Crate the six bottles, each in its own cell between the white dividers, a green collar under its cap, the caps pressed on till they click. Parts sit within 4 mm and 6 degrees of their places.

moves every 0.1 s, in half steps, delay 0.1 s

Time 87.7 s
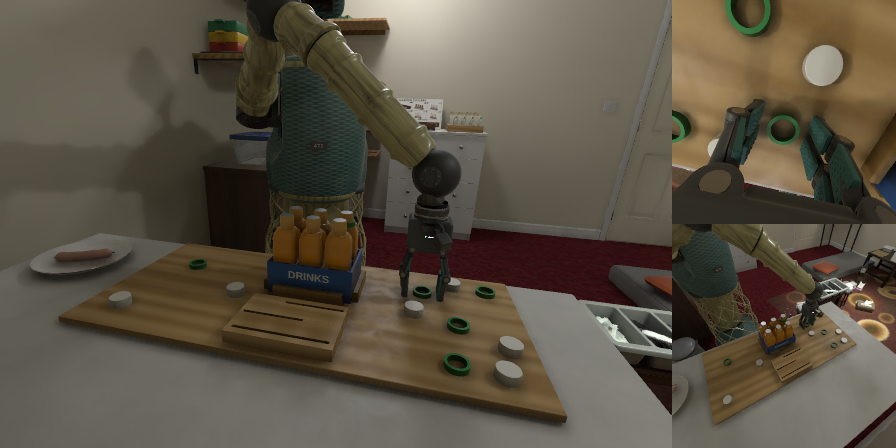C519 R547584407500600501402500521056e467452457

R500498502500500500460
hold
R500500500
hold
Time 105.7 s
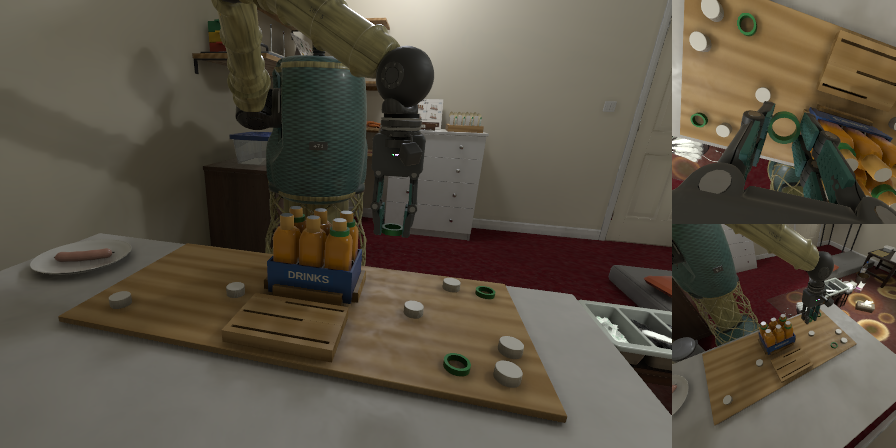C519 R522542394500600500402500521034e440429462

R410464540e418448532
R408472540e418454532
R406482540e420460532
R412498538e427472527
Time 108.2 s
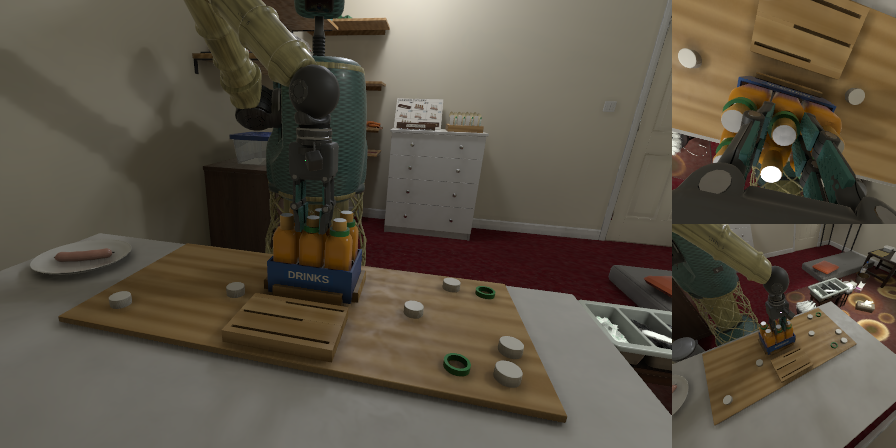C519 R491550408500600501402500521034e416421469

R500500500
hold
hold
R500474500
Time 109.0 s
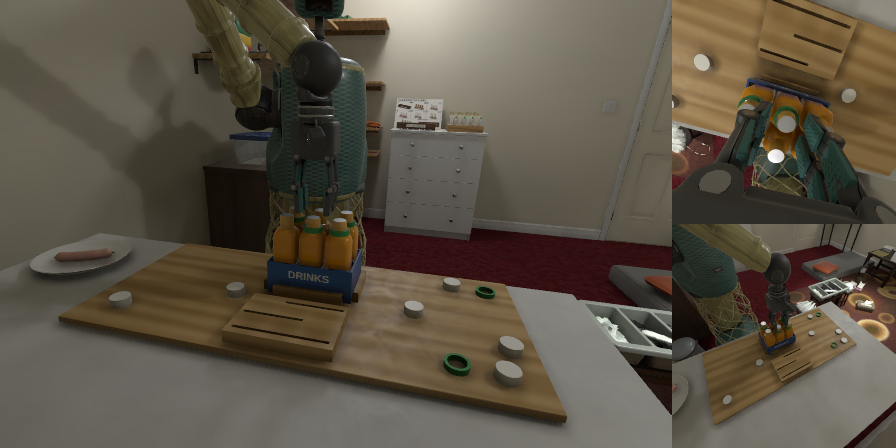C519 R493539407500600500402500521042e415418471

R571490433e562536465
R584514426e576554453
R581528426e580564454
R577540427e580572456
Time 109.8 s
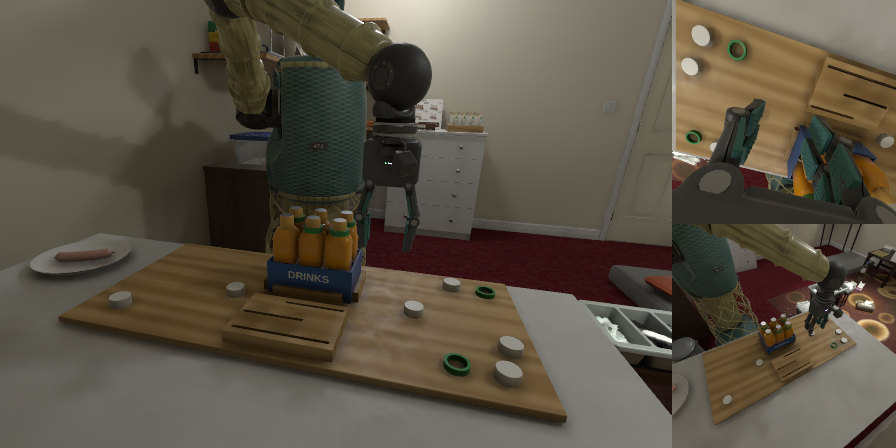C519 R526549376500600502402499521056e448446454

R569564435e583604476
R569568437e587614482
R565572441e591624488
R556576447e586630498
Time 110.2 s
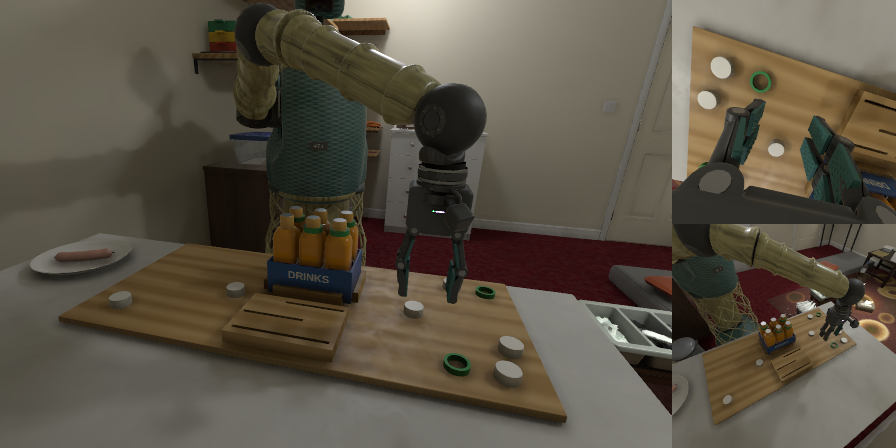C519 R539561364500600502402499521056e462464450

R546576454e582634506
R531566471
R517550487
R506526494
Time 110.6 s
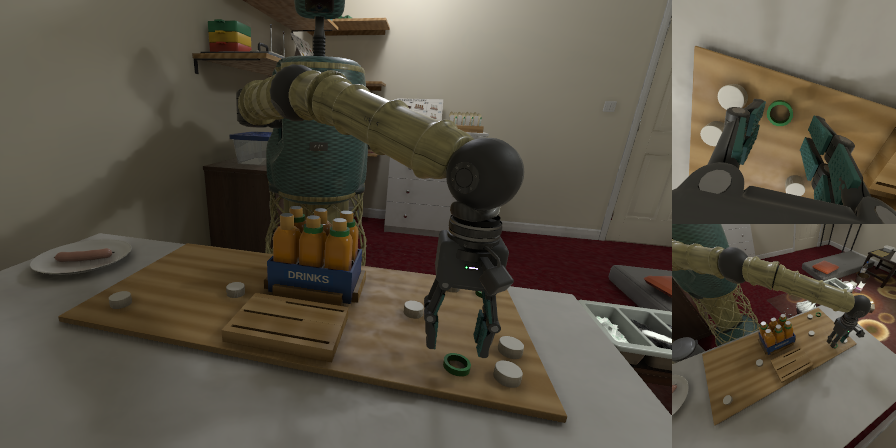C519 R547575355500600502402500521056e479492451

hold
hold
hold
R502508498500502500500
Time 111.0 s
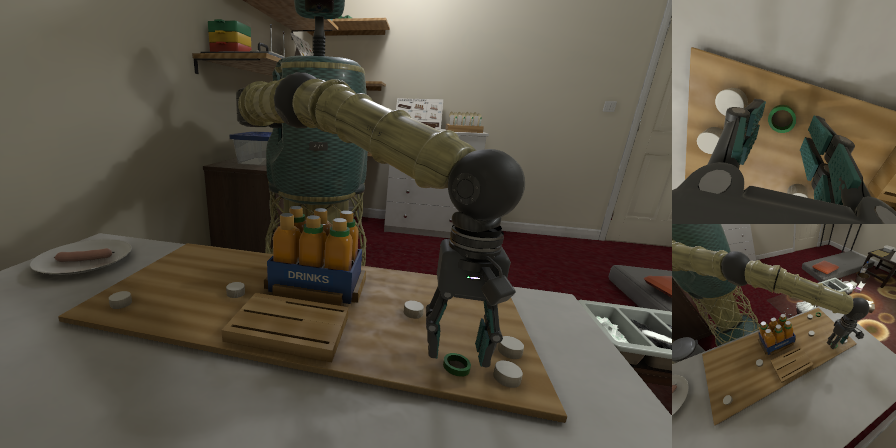C519 R548577355500600501402500521056e481496452

R504516496
R504524498
R502522498
R500520500
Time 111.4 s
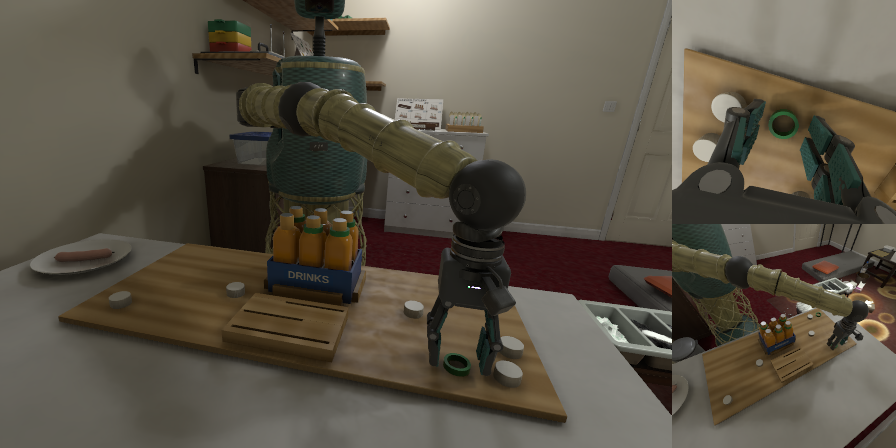C519 R549581355500600501402500522056e483500453

R500514500
hold
hold
R500500500500500500460
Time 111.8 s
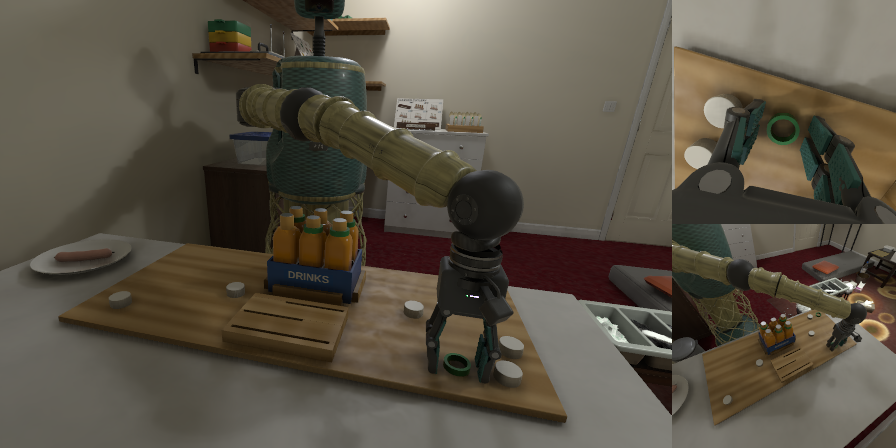C519 R548584354500600501402500522056e484503453

R500500500500500500460
R502500500500500500460
R500498500500500500464
hold
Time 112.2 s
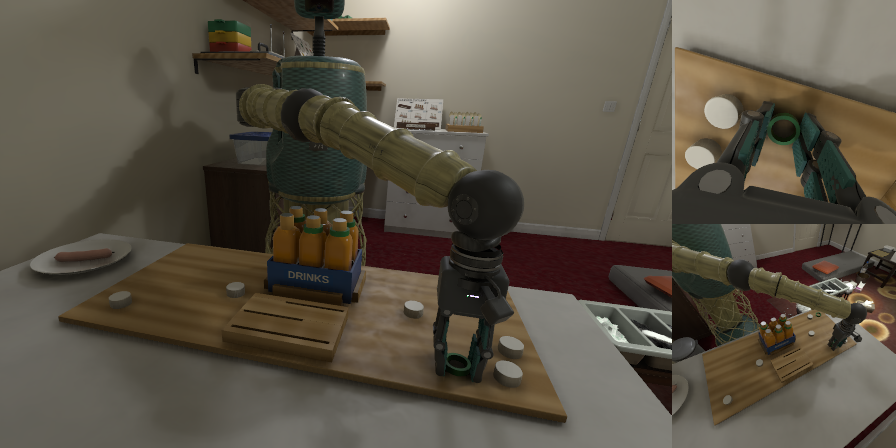C519 R549583354500600501402500522036e485503453

hold
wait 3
R500478502
R498452506
R487424515
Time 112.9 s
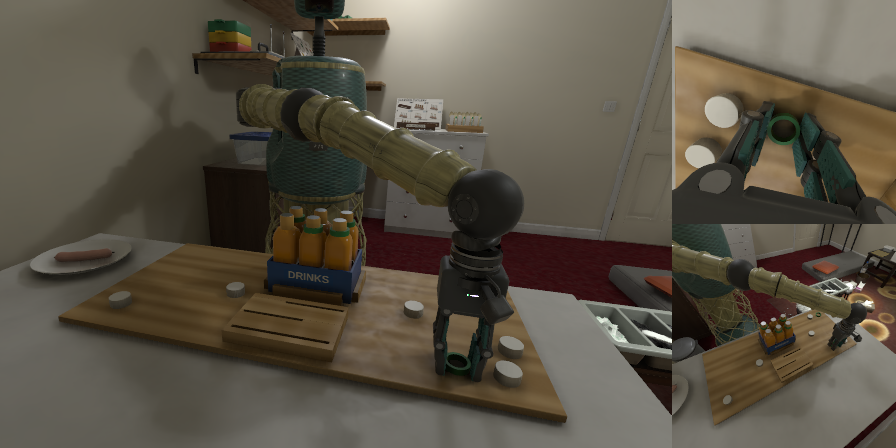C519 R549582355500600501402500522036e484502453

R477412529500500500500
R464410542e418360490
R455418554
R449428562
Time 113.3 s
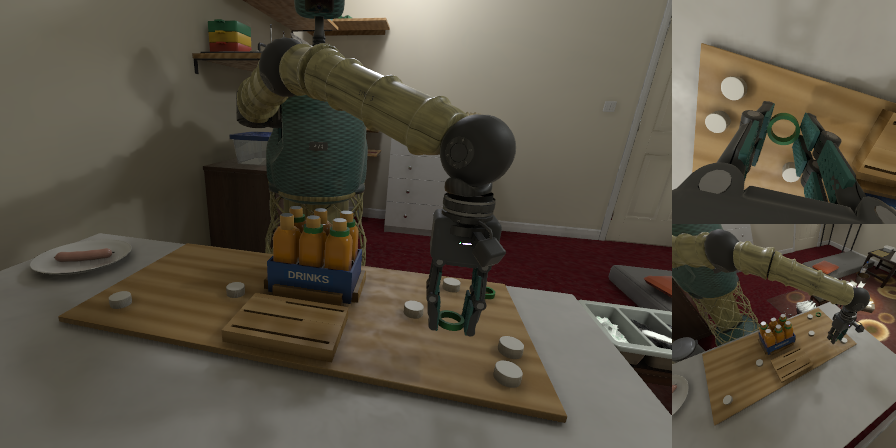C519 R544566360500600500402500522036e472476451

R447434566
R445440570
R441446571e423406524
R439452573e423414526
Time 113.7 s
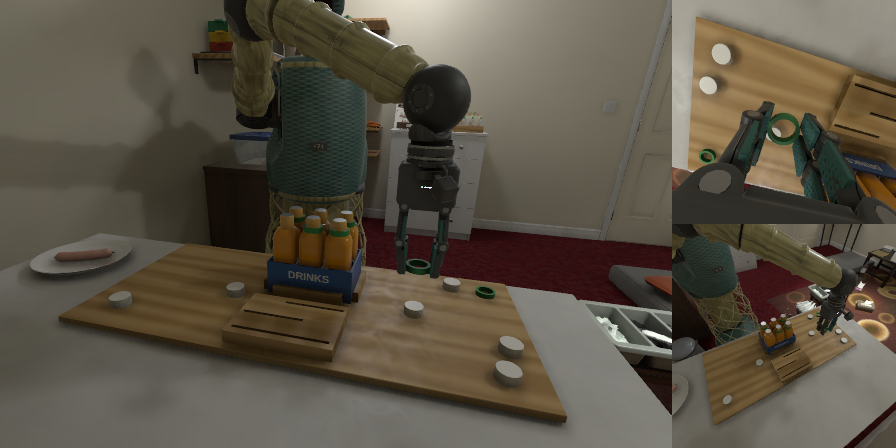C519 R533551374500600499402500522036e455449454

R439456573e426420533
R438460577e430424537
R436464577e432430539
R434468577e434434541
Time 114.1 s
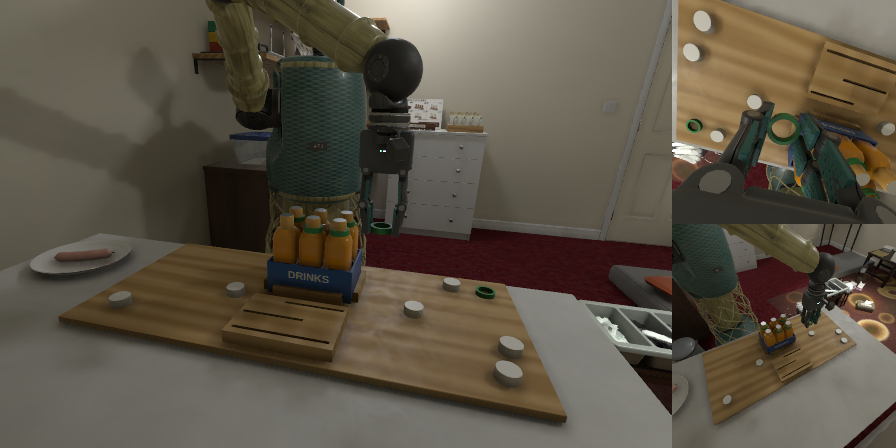C519 R520542390500600500402500522036e439431461

R434474579e434442543
R434482579e436446543
R434490579e438452541
R439502575e446462538
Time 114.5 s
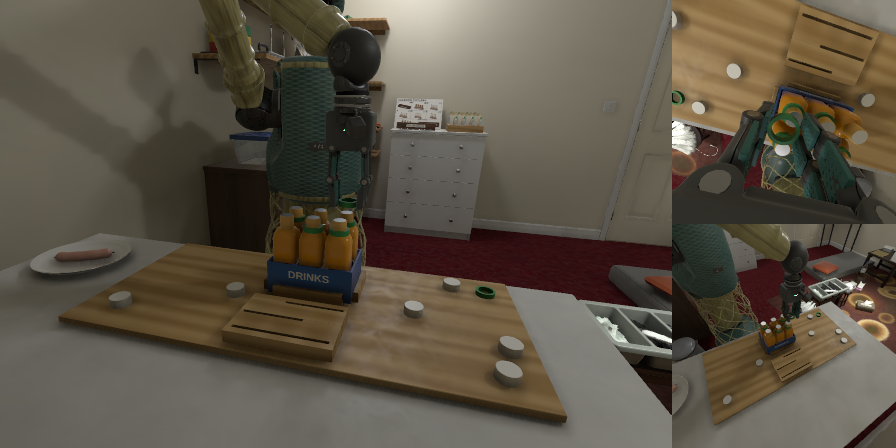C519 R506536407500600500403500522036e425418471

R445516568e457474528
R462526544
R483528521
R496522506
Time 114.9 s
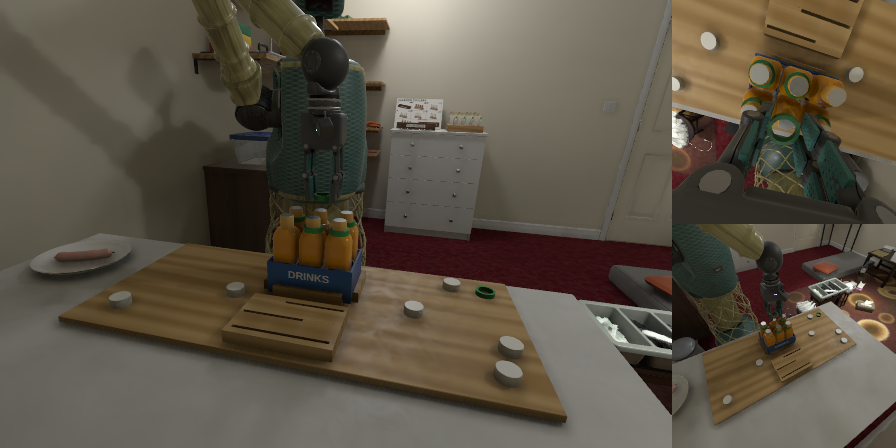C519 R495539420500600500402500522036e416411477

hold
R500500500500498500500
hold
R500500500
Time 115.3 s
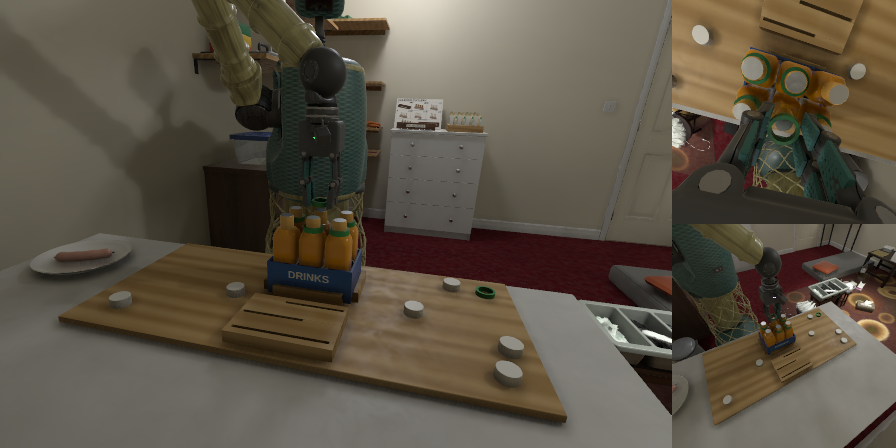C519 R494542421500600501402500522036e416412476

hold
R500504500
R500510500
R500516500
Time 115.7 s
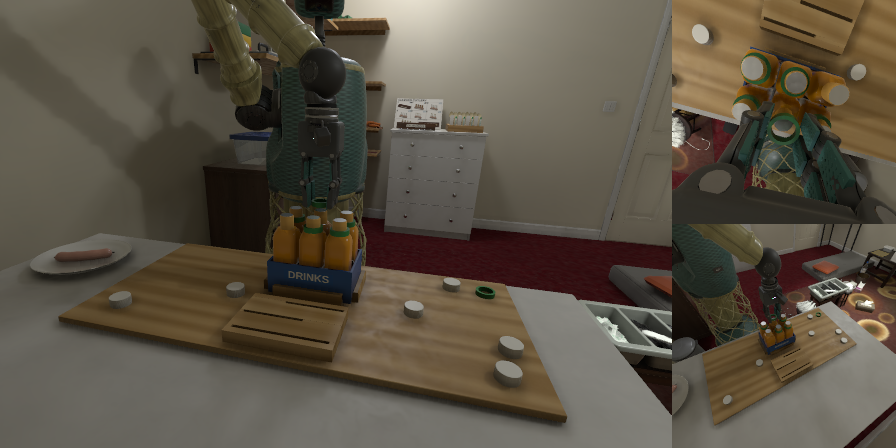C519 R494542421500600501402500521036e416412476

R500520500
R502522500
R502524500
R502524500e504512490
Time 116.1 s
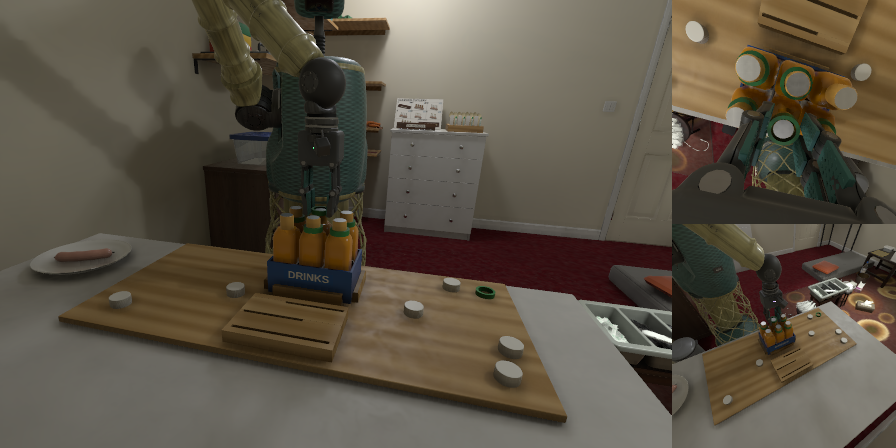C519 R494547421500600501402500521036e417413475

R500522502e502512490
R500514502
R500504500500500500510
R500500500500500500506
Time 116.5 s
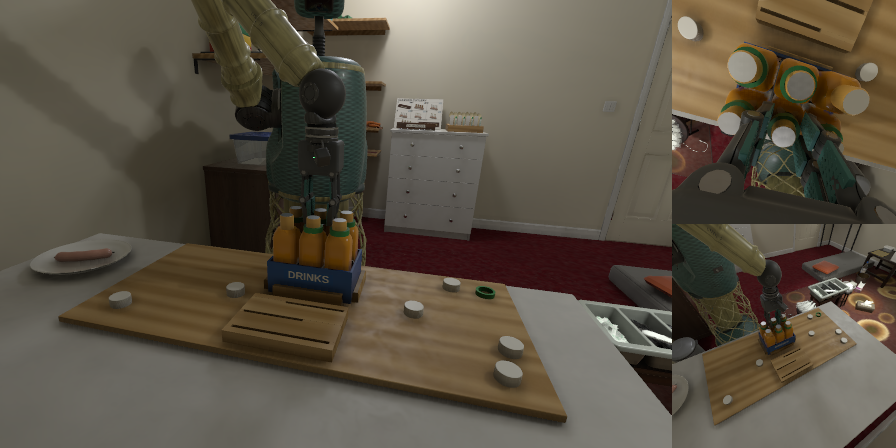C519 R494551421500600501402500521036e419416473

hold
hold
hold
hold
R500476500
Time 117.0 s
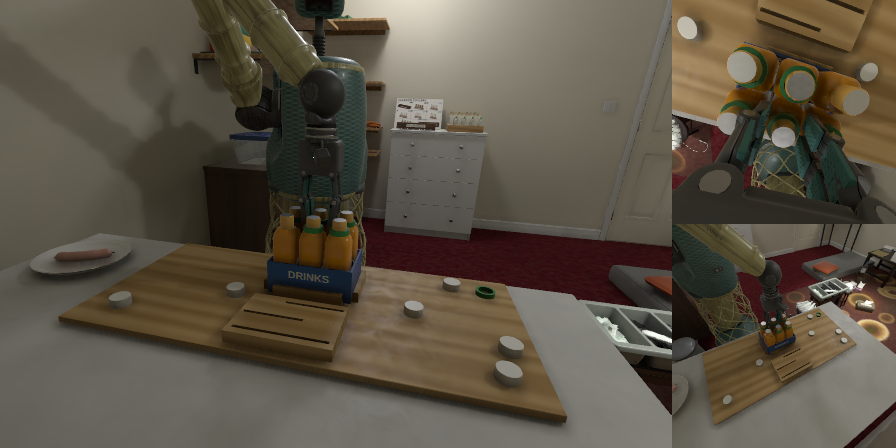C519 R494551421500600501402500521042e419416473

R502450500
R514430499e489476524
R532428497500500500514e503480518
R562450491e534492504
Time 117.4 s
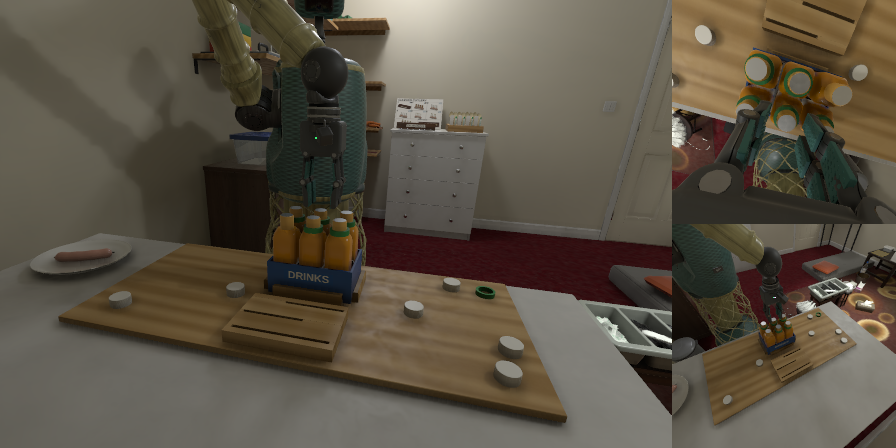C519 R496540421500600501402500521042e417412476

R591480488e565508487
R605510487e583524476
R605526487e587532472
R601536487e587538470
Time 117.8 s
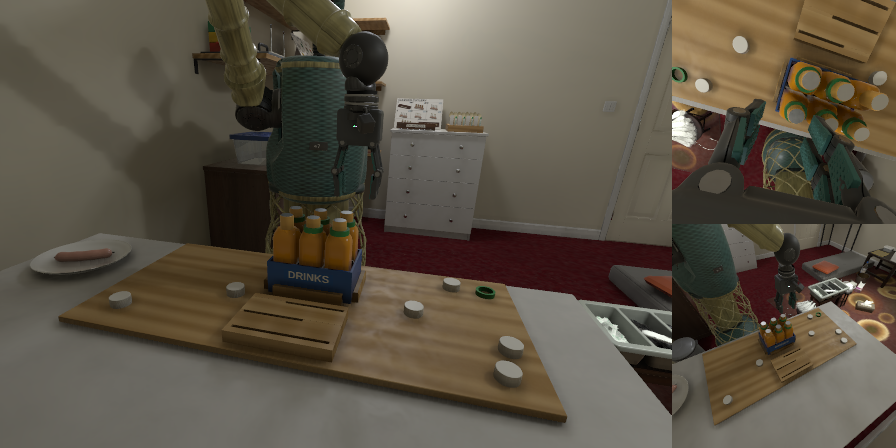C519 R515537418500600501402499521056e429413475

R601542489e587544472
R601548489e587550474
R597552486e585554476
R595552486e583556480
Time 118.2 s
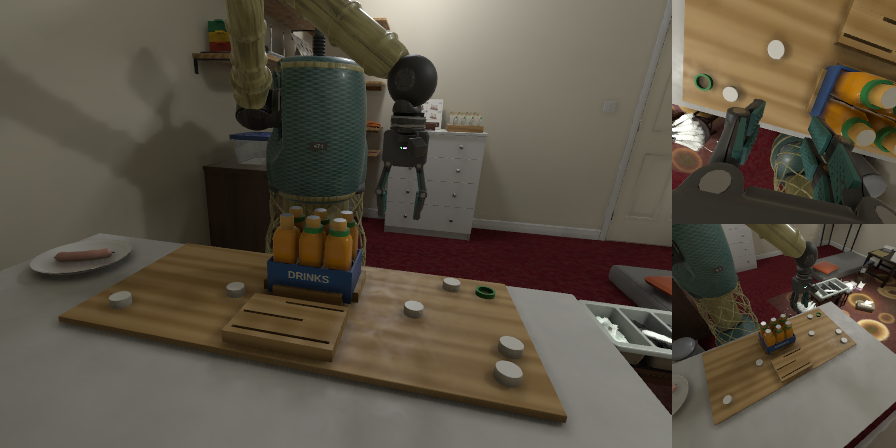C519 R536546415499600501402499521056e448423468

R595556488e583560482
R593558490e583564484
R593560488e581568488
R591562488e579574490
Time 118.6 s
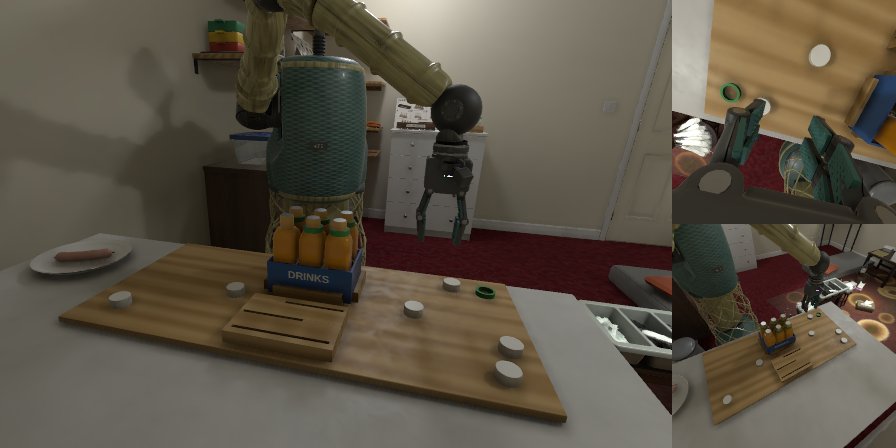C519 R556557413499600501402499521056e466436464

R587564488e576578491
R581566490e561588487
R572564491e545594482
R552552492e525578483
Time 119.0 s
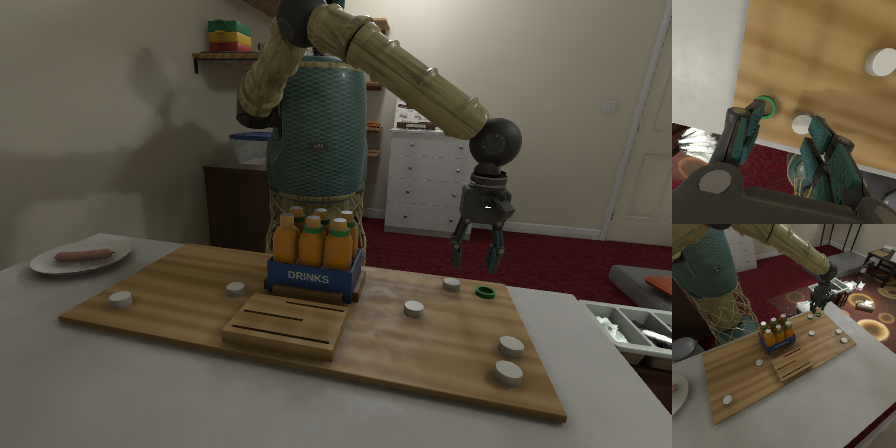C519 R575571410499600501402499521056e482453462

R530536495e509556484
R512518497e498530490
hold
hold
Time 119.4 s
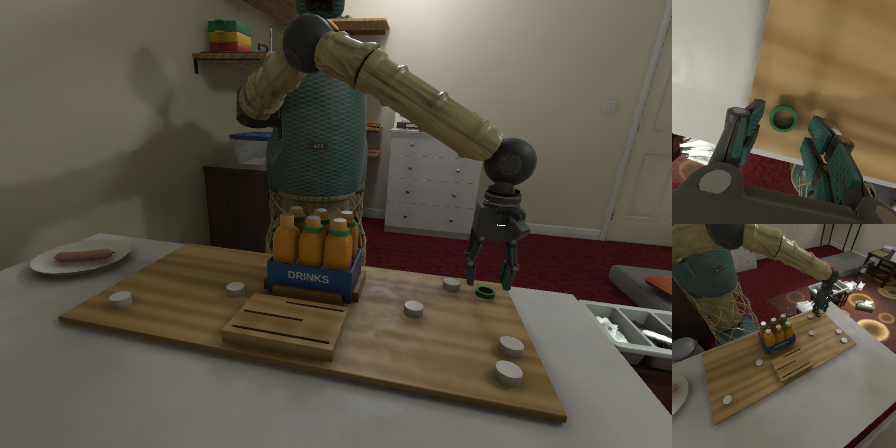C519 R581578409500600501402499521056e485467459

hold
R500508498
R502516496
R502522498
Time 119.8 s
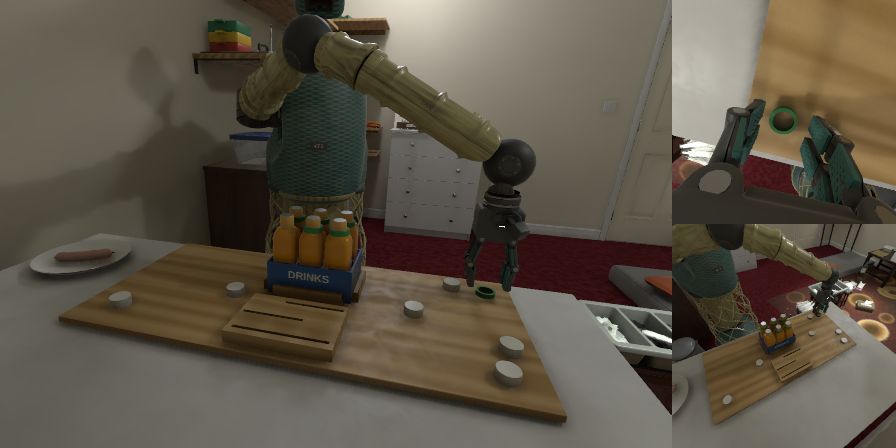C519 R581579409500600501402500521056e485467459

R500524498
R500520500
R500514500
hold
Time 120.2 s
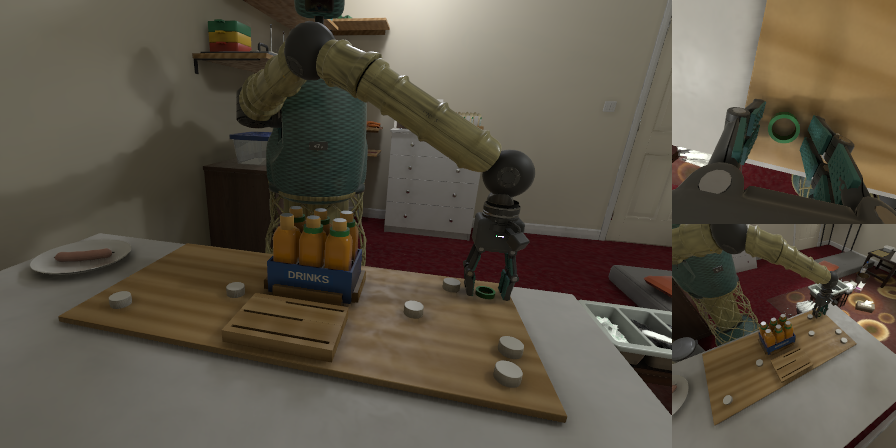C519 R581583409500600501402500521056e486470458

hold
R500500500500502500460
R500500500500502500460
R500500502500500500460
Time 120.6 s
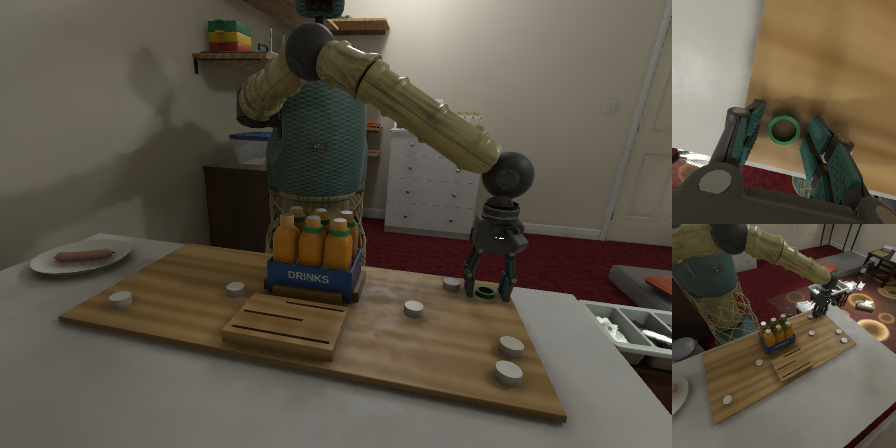C519 R581584409500600501402500522049e487471458

R500498502500500500460
hold
R500500500
hold
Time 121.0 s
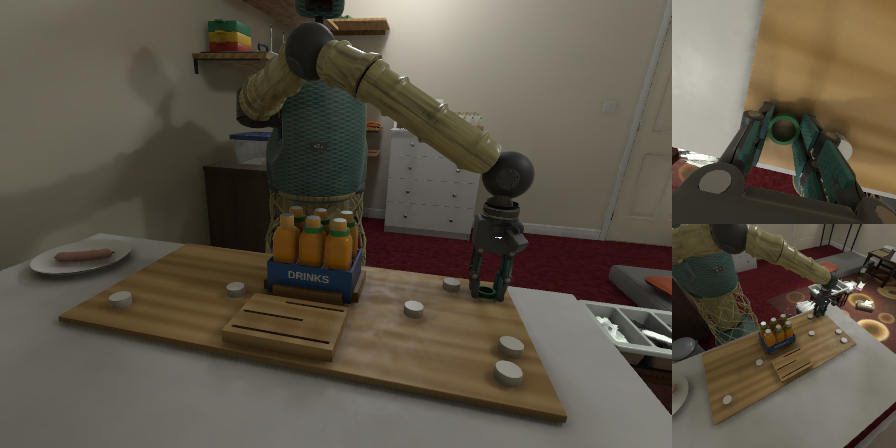C519 R581584409500600501402500522034e487470458

hold
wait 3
R496476500
R490452500e480468499
R468430501e460446496
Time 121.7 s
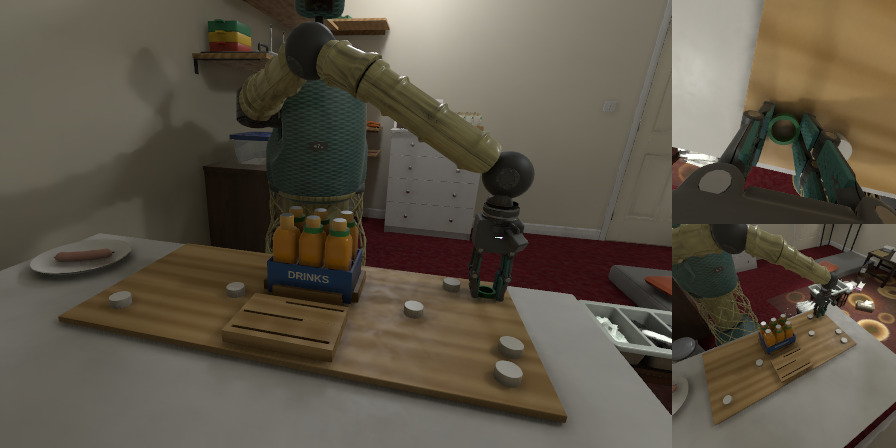C519 R581582409500600501402500522034e486469458

R446422502e442430497
R428422501e428422499
R418430502e422428498
R412436502e418432500
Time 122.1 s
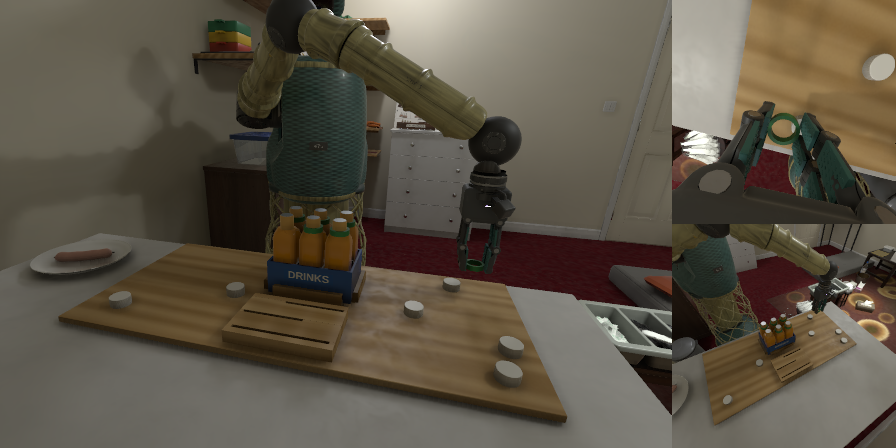C519 R568565409500600500402500522034e470451458

R408442502e416438502
R406446502e416442506
R404450502e416446508
R404452502e413450510
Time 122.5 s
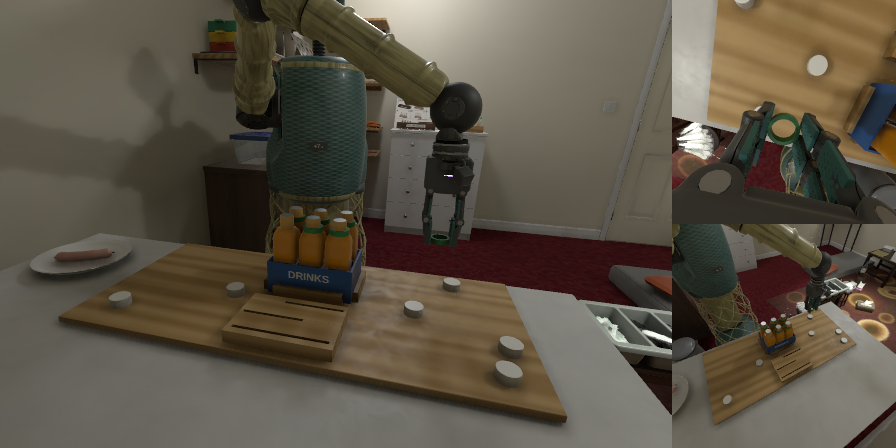C519 R551554409500600500402500522034e457440459

R402454502e411454512
R400458501e411460516
R398462501e411462518
R396466501e411466520
